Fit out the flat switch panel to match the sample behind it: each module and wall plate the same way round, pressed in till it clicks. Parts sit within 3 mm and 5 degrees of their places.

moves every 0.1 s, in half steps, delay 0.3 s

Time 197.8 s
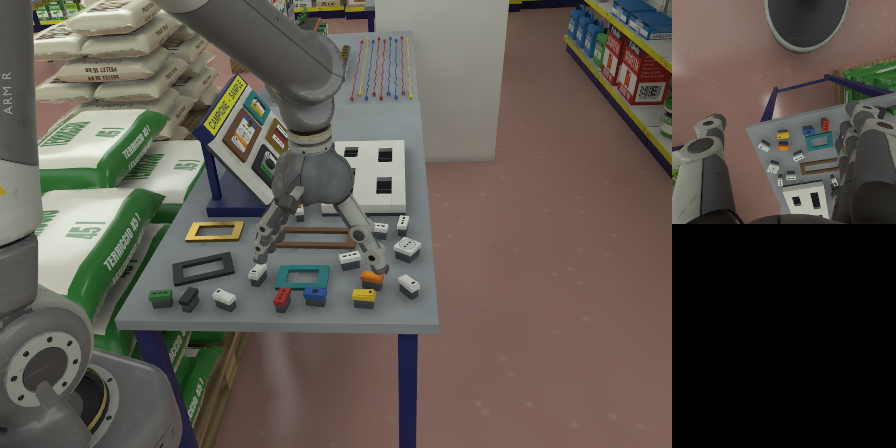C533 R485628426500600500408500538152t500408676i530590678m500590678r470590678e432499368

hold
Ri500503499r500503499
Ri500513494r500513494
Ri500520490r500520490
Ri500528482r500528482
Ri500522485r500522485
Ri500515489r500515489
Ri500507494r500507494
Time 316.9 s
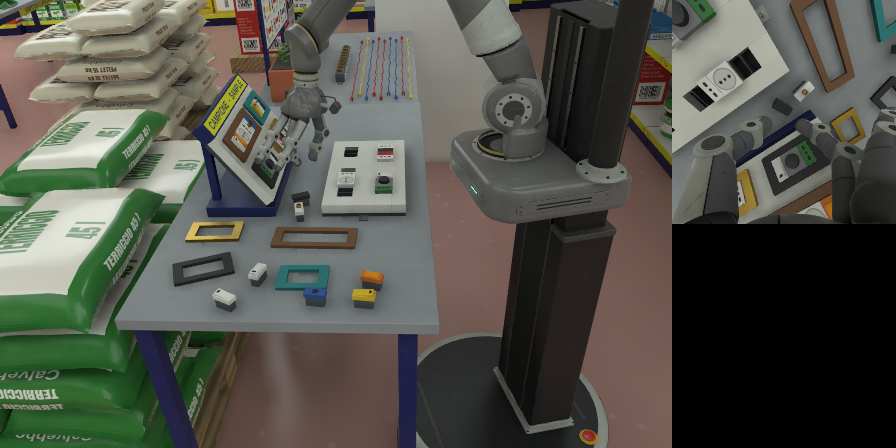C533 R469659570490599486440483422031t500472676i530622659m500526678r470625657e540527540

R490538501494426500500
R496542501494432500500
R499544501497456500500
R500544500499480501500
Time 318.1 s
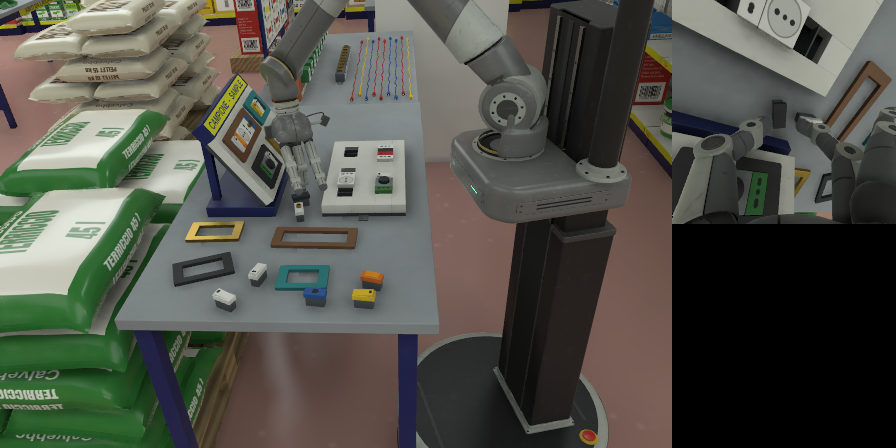C533 R465676571507598479530478407031t500472676i530622659m500526678r470625657e524540553

R504500496485508540500
R508496500490508531500
hold
hold
hold
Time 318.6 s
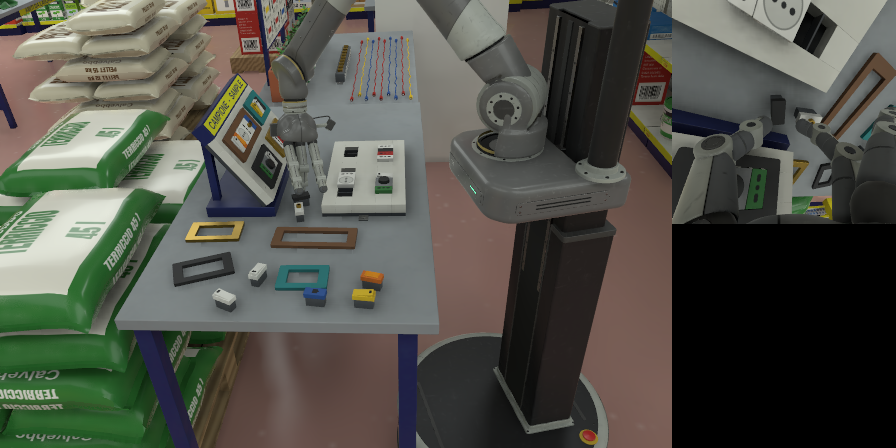C533 R465677570492596474530477407031t500472676i530622659m500526678r470625657e530537558

hold
hold
hold
R500518503
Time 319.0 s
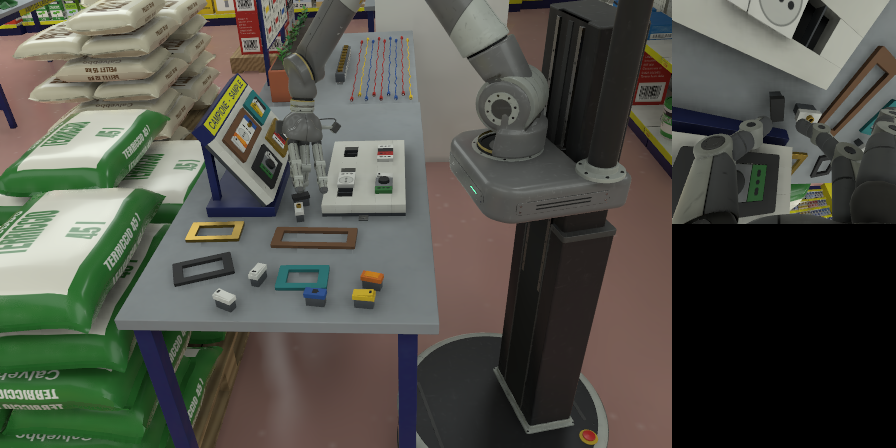C533 R465676570487595473530478407031t500472676i530622659m500526678r470625657e532536559

R501534504e492518526
R500538503e495520534
R501532501t500505500i500502498m500496500e497518532
R501522499t500506500m500495500e499514525
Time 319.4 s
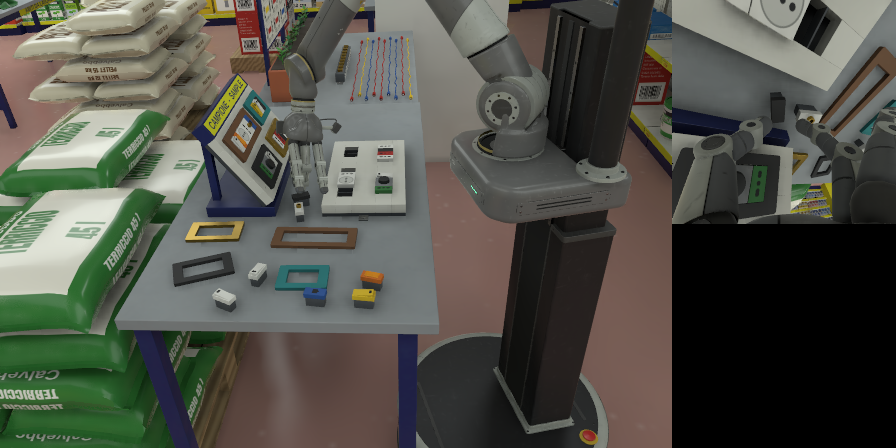C533 R465678570487595473530477407031t500472676i530622659m500526678r470625657e532537560

R500514500e501510516
R500508500t500506500i500503497m500495500e501506507
Rt500506500m500495500e500502503
Rt500501500m500499500
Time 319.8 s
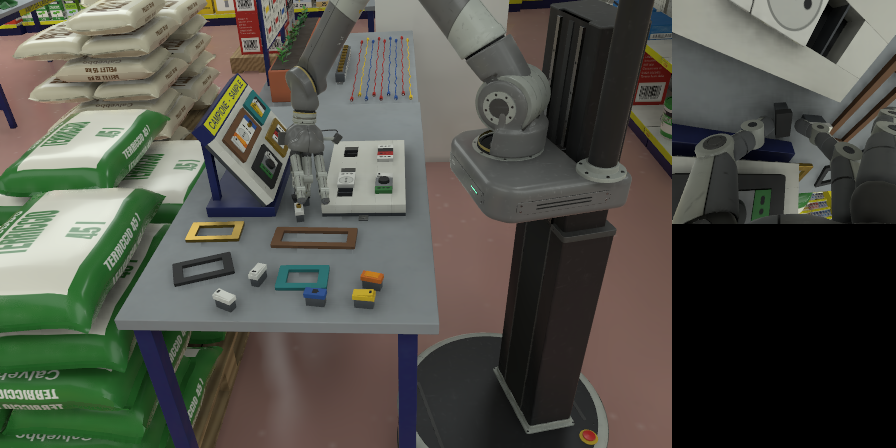C533 R465684571487595473530477407028t500473676i530622660m500525678r470625657e531541567

Rt500505498i500502498m500492497r500497502
Rt500510495i500499501m500483493r500494505
Rt500515494i500495504m500476490r500493506
Rt500515494i500493506m500478491r500492506
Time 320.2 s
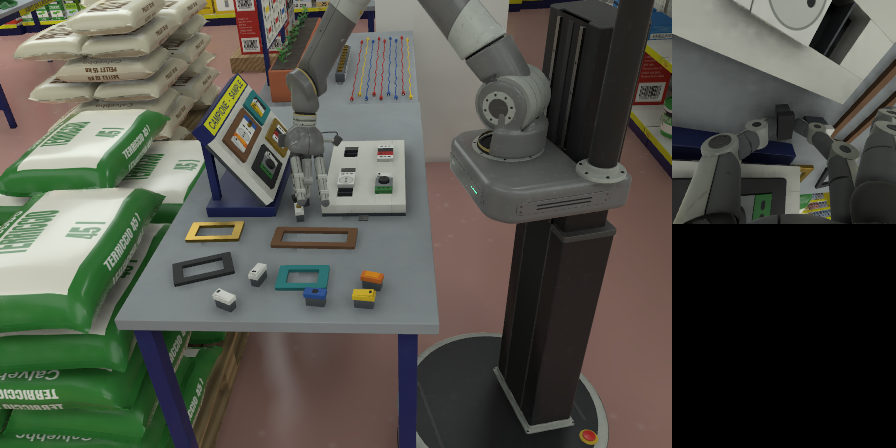C533 R465686571487595473530477407019t500479677i530621660m500521679r470625657e531542568

Ri500492506m500478491r500492506
Rt500515494i500493505r500492506
Ri500495503r500492505
Rr500492505
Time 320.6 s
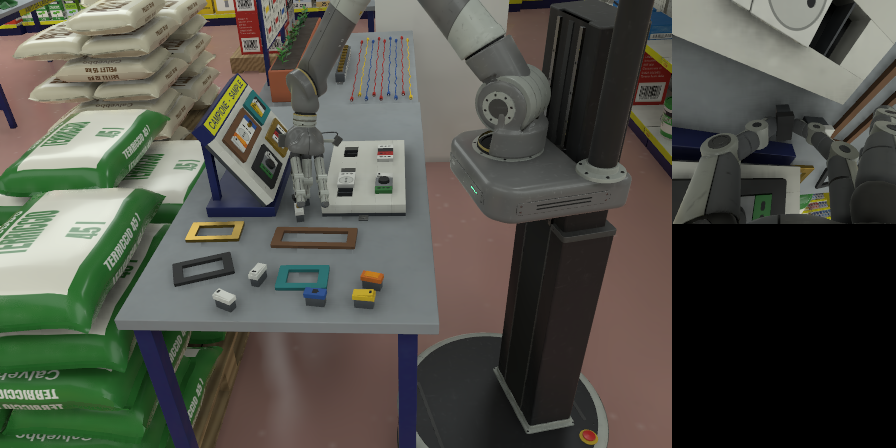C533 R465686571487595473530477407016t500480676i530616664m500519677r470618663e531542568

Ri500501499r500492505
Rr500492505
Rr500492505
R500480503e511490501
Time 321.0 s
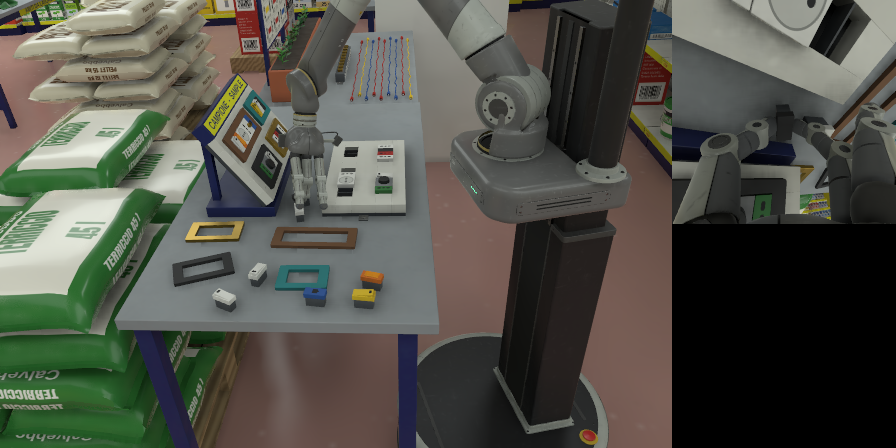C533 R465686571487595473530477407016t500480676i530604672m500519677r470608669e531542568

R500448503500502500500e531476496
R514430522499508499500e544468492
R535432557497514497500
R548450586496518496500
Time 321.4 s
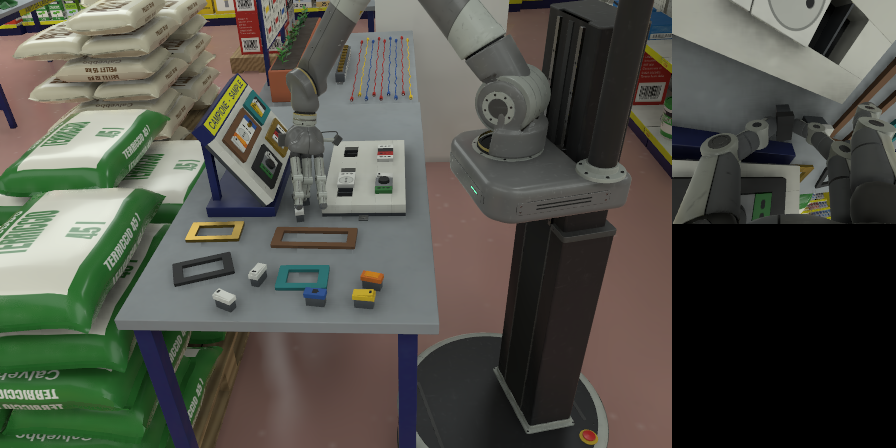C533 R465684571487595473530477407016t500480676i530603673m500519677r470599675e532541568

R557476605493520495500
R562494611493520495500
R562500611493522495500
R562500611493522495500
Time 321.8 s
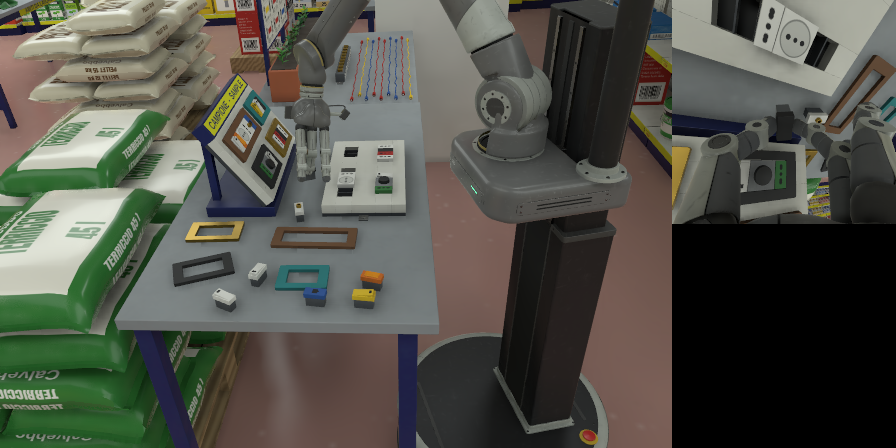C533 R471670582486595473520476405016t500480676i530603673m500519677r470598675e542534567

R562500611493522495500
R561504609495520497500
R560508605497518497500e538532560
R549518585497514497500e549536564
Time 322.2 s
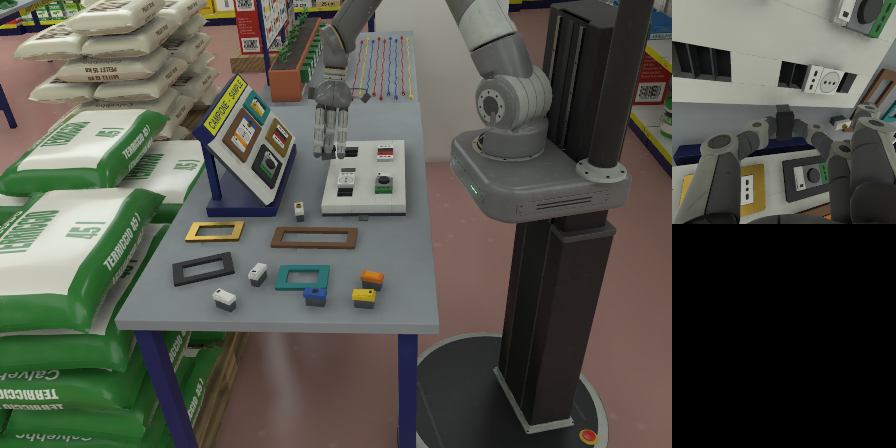C533 R485669607484594470504470405016t500480676i530603673m500519677r470598675e549537577

R533532554499508499500e537536553
R513530523e519524534
R503514506
hold
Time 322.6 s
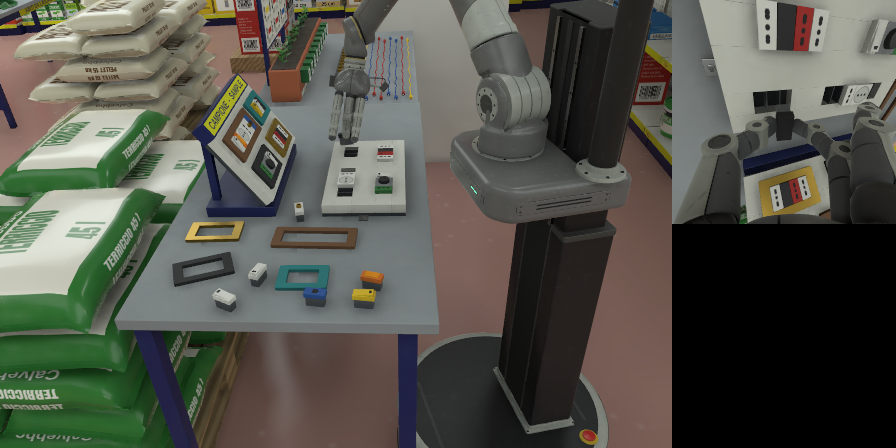C533 R498671630482593469490467406016t500480676i530603673m500519677r470598675e557544590

hold
hold
hold
hold
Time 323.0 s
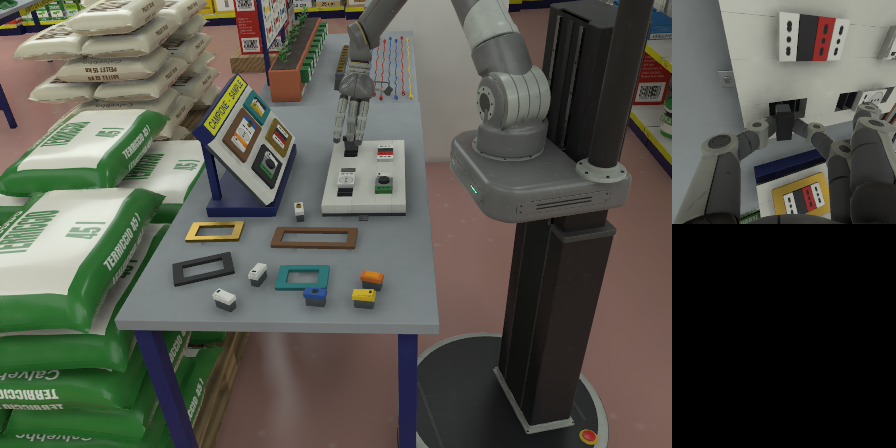C533 R500676633482593469489467406016t500480676i530603673m500519677r470598675e559548595

R501500499507500502500
R501500499513500502500e512484486
R500502503510500502500
R500510508e509508510
R497512511e505512514
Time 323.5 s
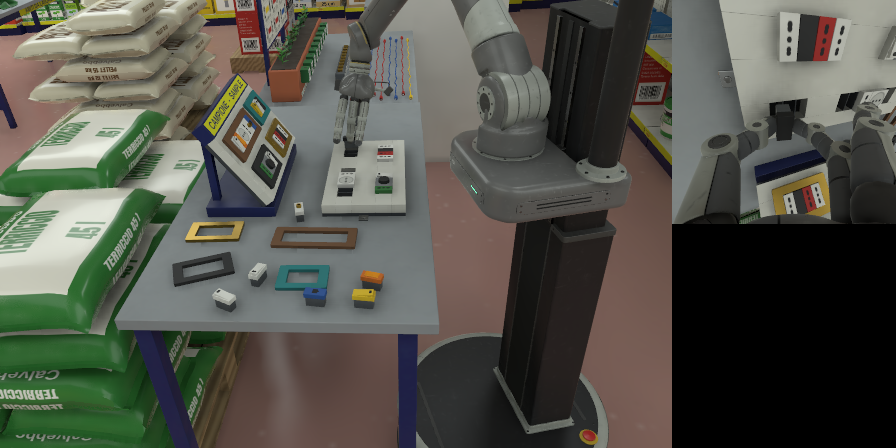C533 R500676633481594471489469406016t500480676i530603673m500519677r470598675e560547594

R495508507
R500504497510500505500
R503506492517500507500
R502506493512500505500
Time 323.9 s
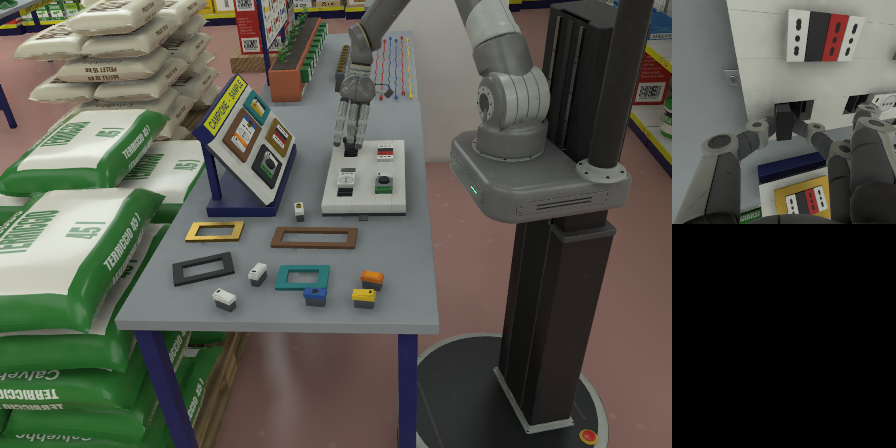C533 R500678634481595475489472405016t500480676i530603673m500519677r470598675e562547595

hold
hold
hold
R500502497504500502500t500511496i500504498m500483494
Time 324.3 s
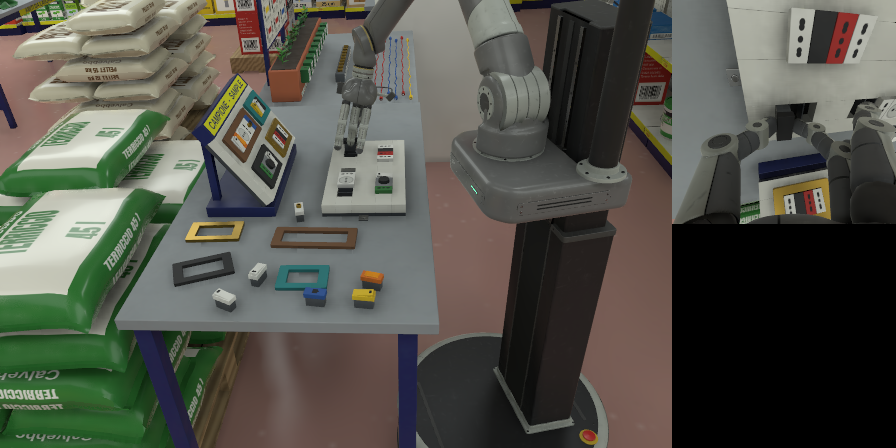C533 R500678634478596482490480403016t500480675i530603673m500519677r470598675e563544592

R502506496508500503500t500504499i500501499m500494499
R501506499t500499500i500501500m500501500
R501502499t500498500i500499501m500502500
R500498500t500497500i500496503m500503500
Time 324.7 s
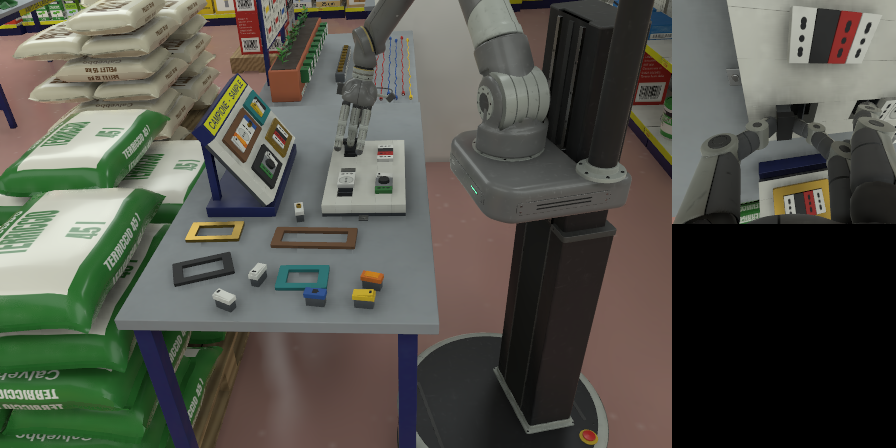C533 R500679633477596484490481402016t500480675i530603673m500519677r470598675e563544592

R500494500t500495500m500503500
R500492500t500493500i500510493m500505500r500513492
R500496500t500495500i500511493m500503500r500519488
Ri500518487r500520487
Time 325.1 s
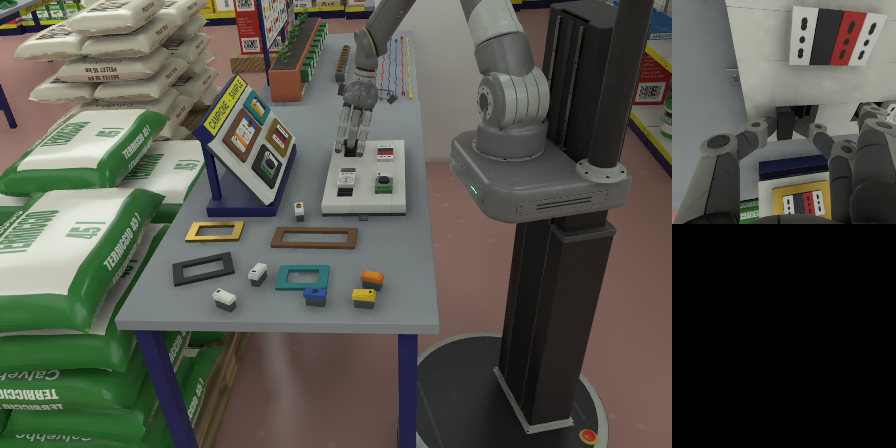C533 R500679633476596486490483402021t500478676i530604673m500522678r470598675e564543591

Ri500512492r500514489
R500496500501500499500t500495500m500504500r500509492
R499476501504500496500t500488500i500511491m500511500
R498458504509498489500r500503497
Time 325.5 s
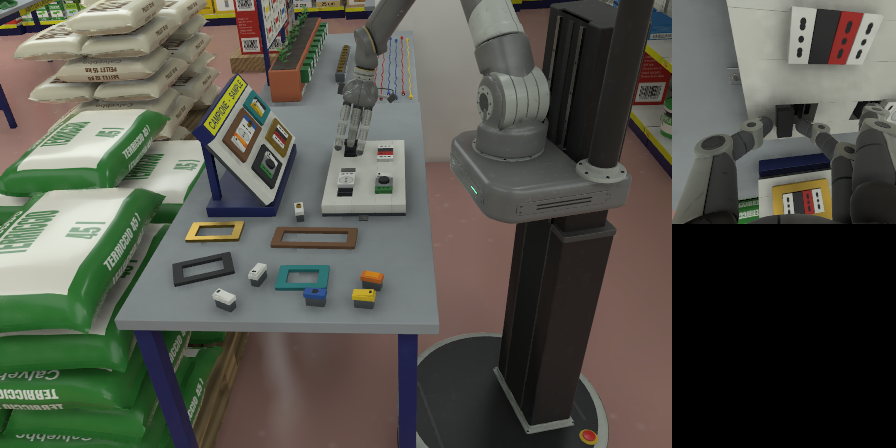C533 R500678633476596486490483402031t500472676i530610669m500526678r470615665e564542591

R498466510521498473500i500507494r500506494e460476455
R498480518532498461500e441486456
R496492531526500469500e452500476
R499498541514500485500e474512504
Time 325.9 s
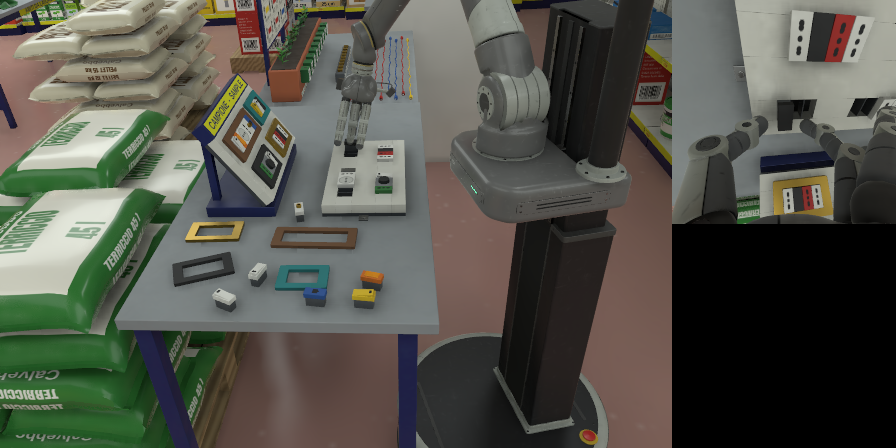C533 R500673634480597490490487401047t500464676i530622660m500534678r470618663e562539586

R504502531
R501502510501500499500
R499500499
hold
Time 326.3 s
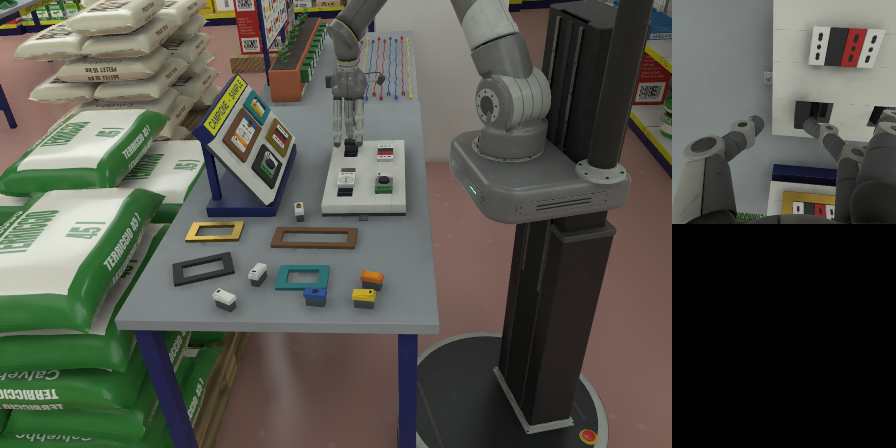C533 R500671641500600506490506401053t500460676i530623658m500537678r470619662e554539582

hold
hold
R499510499
R499520499
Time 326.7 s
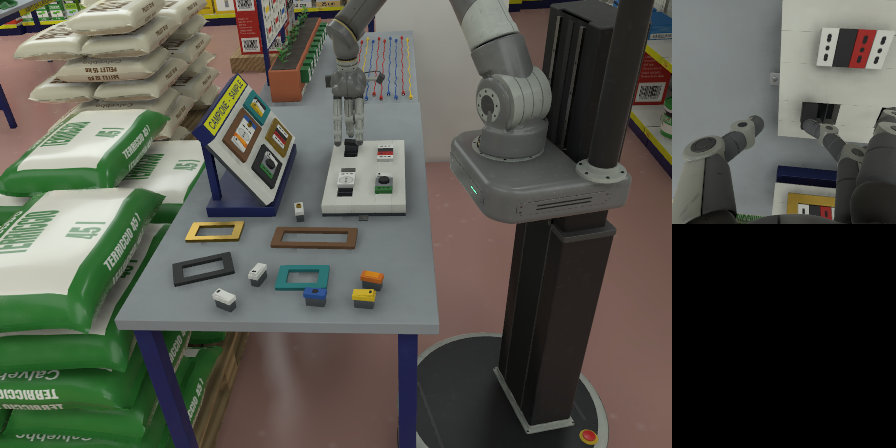C533 R501671642501600507490507401054t500460676i530623658m500537678r470619662e553539582

R500524500
R500520500
R501518499m500502501
R501518499
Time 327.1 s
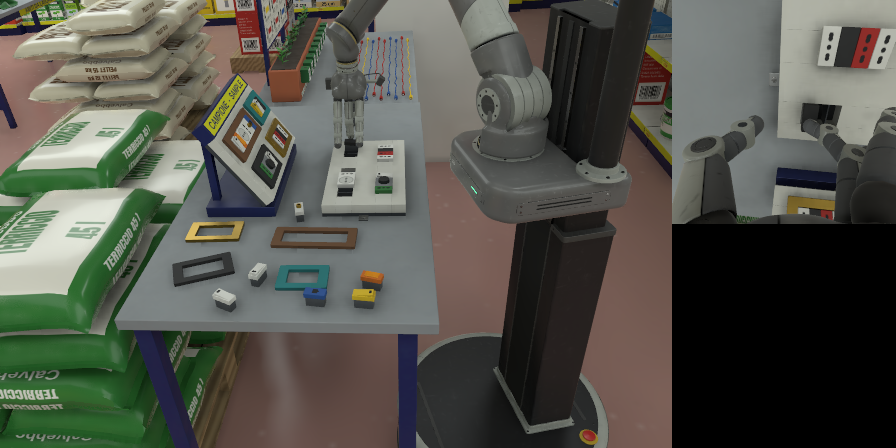C533 R500673642501600507490507401053t500460676i530623658m500537678r470619662e552540583

R501520499m500503501
R501520501m500504501
Rm500504502
Rm500504502
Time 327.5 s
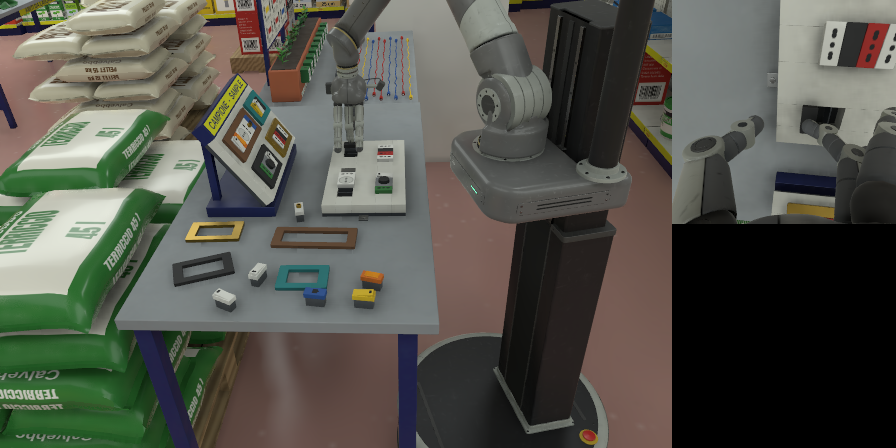C533 R500676642501600507490507401052t500460676i530623658m500535677r470619662e551542585

Rm500505503
hold
hold
R501514499m500506503
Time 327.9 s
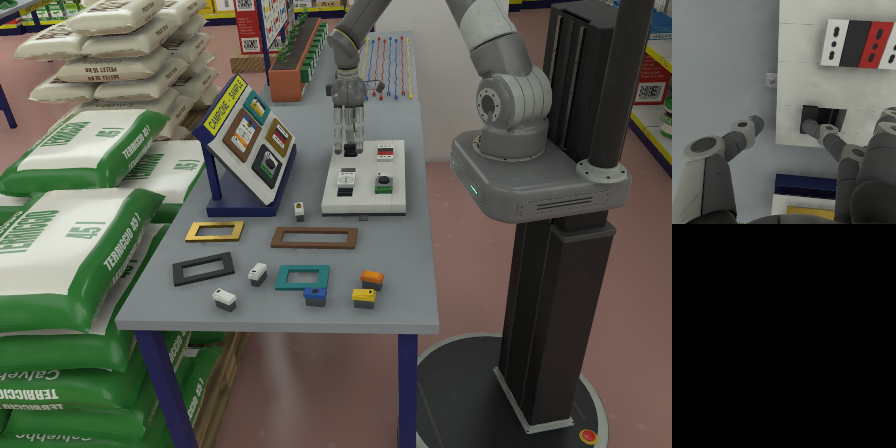C533 R500678642501600506490506401052t500460676i530623658m500536677r470619662e551542586

R501516499
hold
R501516501m500507503
hold
Rm500508504
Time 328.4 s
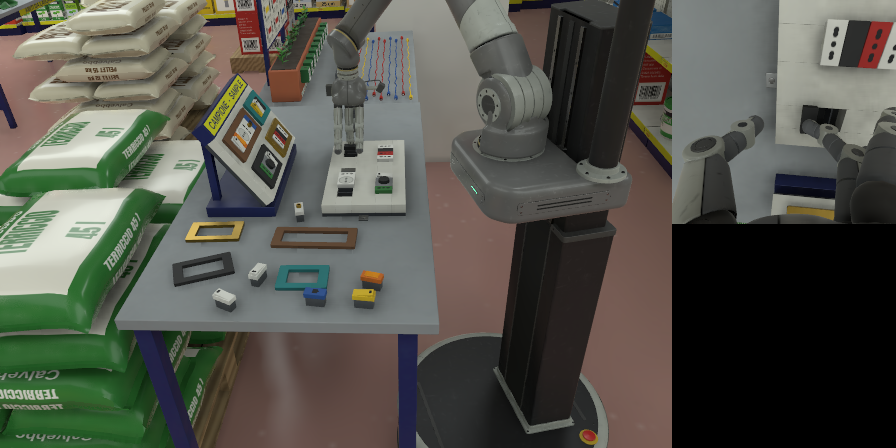C533 R500678642500600506490506401052t500460676i530623658m500536677r470619662e551542586

R501514499
R501502499
R499488496m500508503
R490474474m500508502
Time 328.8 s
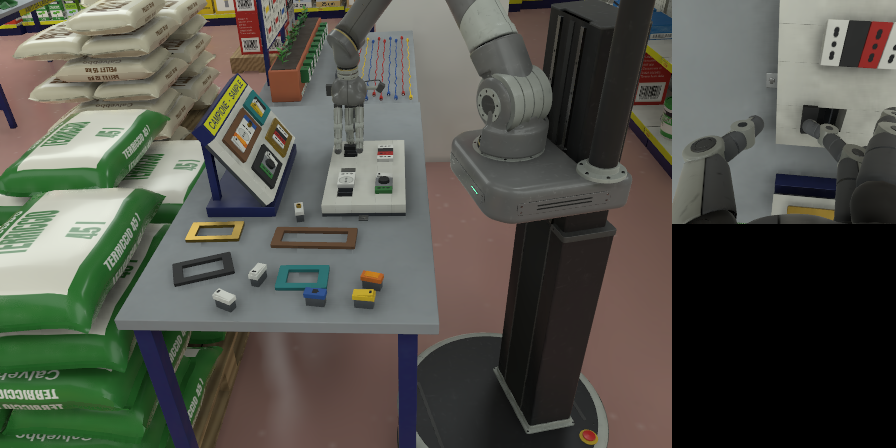C533 R500678642500600505490505401053t500460676i530623658m500536677r470619662e551543586

R480464448m500501499
R468472419m500496498
R454488398m500495498
R452498390m500496498
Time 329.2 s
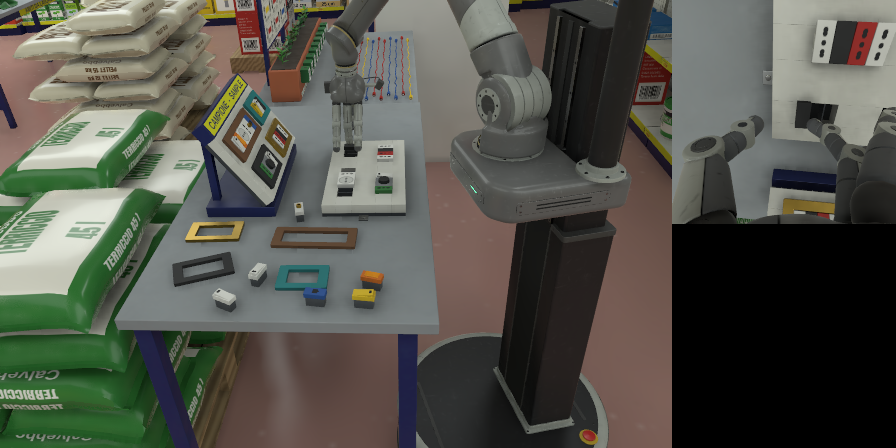C533 R499673638501600506490506401060t500460676i530623658m500543681r470619662e552540583

R454500388
R454500388
R454500388
R454500388
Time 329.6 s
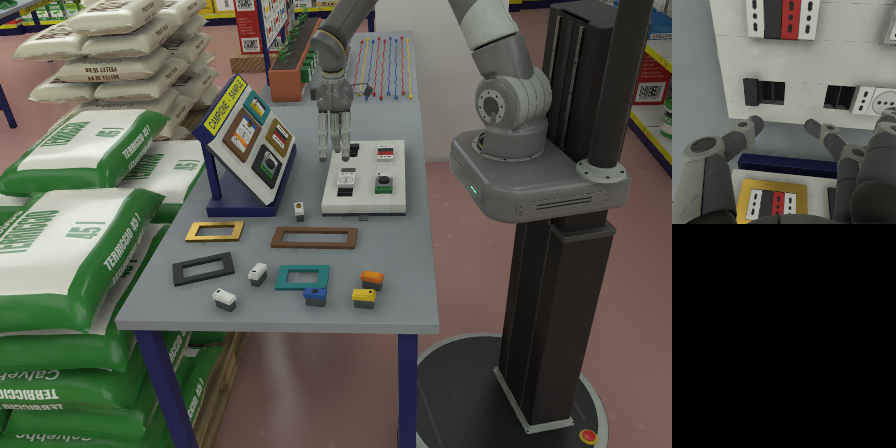C533 R489671615501600507490507401055t500460676i530623658m500538678r470619662e548534572

R454500388
R454500388
R453500391500502500500
R453500391499510501500
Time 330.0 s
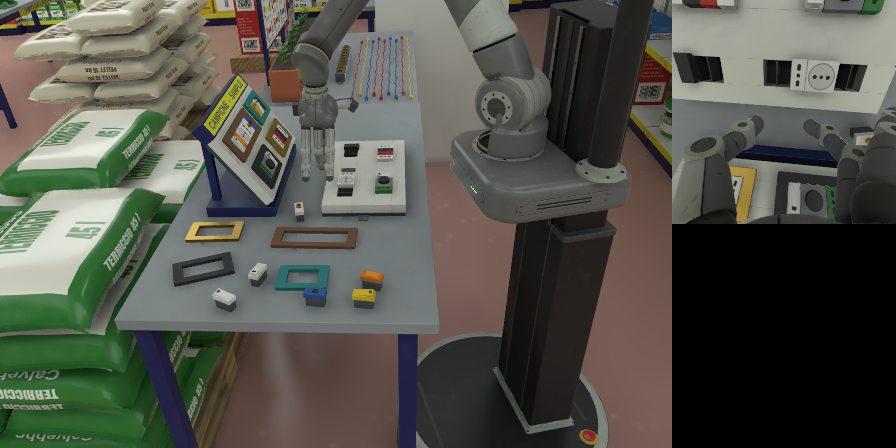C533 R479671590501600507490507401054t500460676i530623658m500537678r470619662e543531561

R452500390499522501500
R452500390497542500500
R452500387497558500500
R453500391499566501500
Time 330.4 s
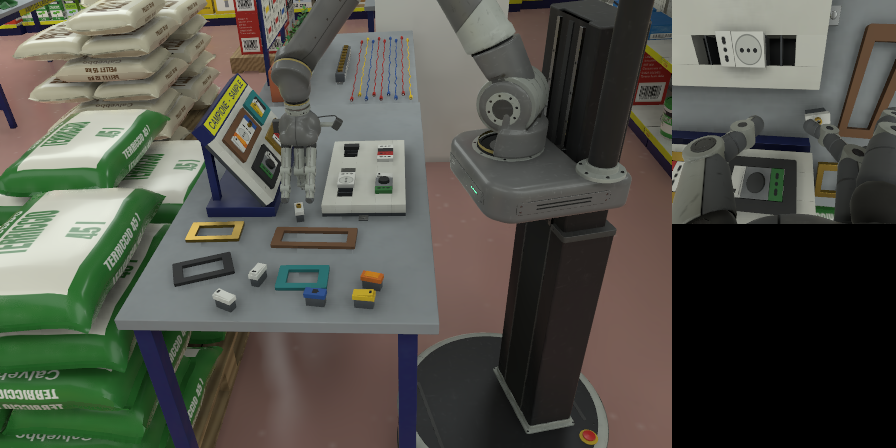C533 R469671569501600507486507401054t500460676i530623658m500537678r470619662e537531552

R453500391499572501500
R456500394499574501500
R456500397499574501500
R457500399499572501500
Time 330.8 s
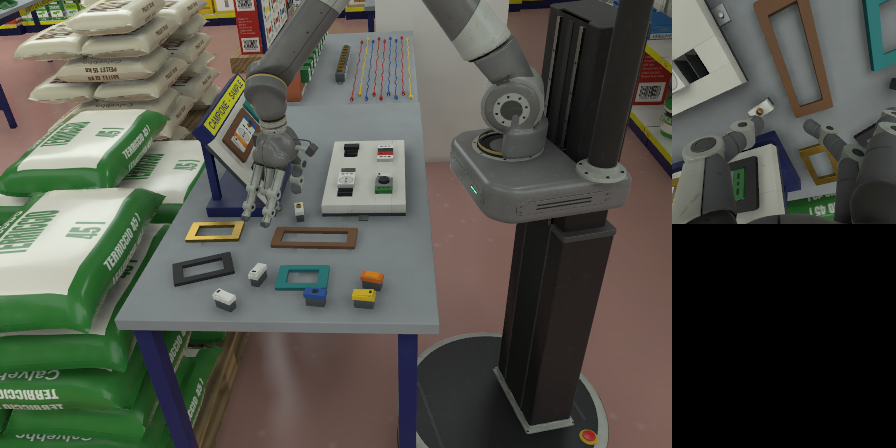C533 R457671541504600505442507419054t500460676i530623658m500537678r470619662e528534541

R457500399499572501500
R457500399500574503500
R456500397500574503500
R455500393498572504500
